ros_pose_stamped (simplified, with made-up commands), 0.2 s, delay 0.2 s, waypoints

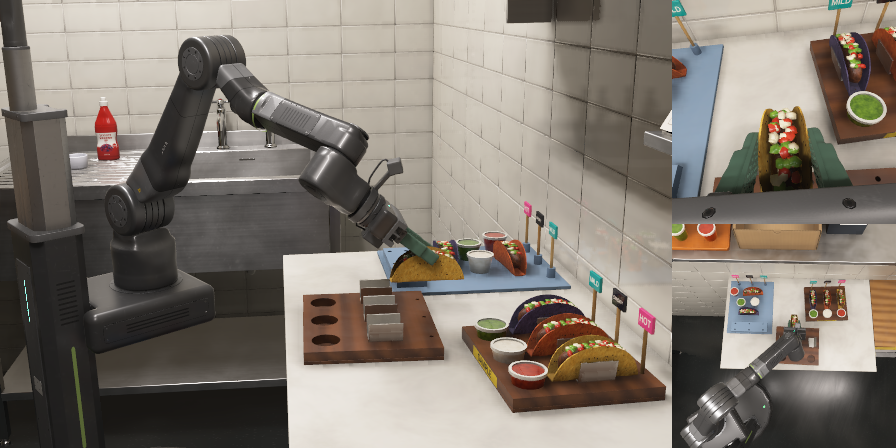R 261 -713 130, 63 -45 -63, -58 -81 0, 41. Base. Camera -702 -1663 561, 60 75 -27, 78 -63 -2
pose: {position: {x: 0.2612, y: -0.7126, z: 0.1304}, orientation: {x: 0.859, y: -0.276, z: 0.410, w: 0.131}}
gripper: {position: 0.0407}
base: {forward: 0.0000, left: 0.0000, turn_left: 0.000}

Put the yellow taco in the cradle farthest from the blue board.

pose: {position: {x: 0.1654, y: -0.7473, z: 0.1284}, orientation: {x: 0.862, y: -0.271, z: 0.409, w: 0.127}}
gripper: {position: 0.0392}
base: {forward: 0.0000, left: 0.0001, turn_left: -0.001}
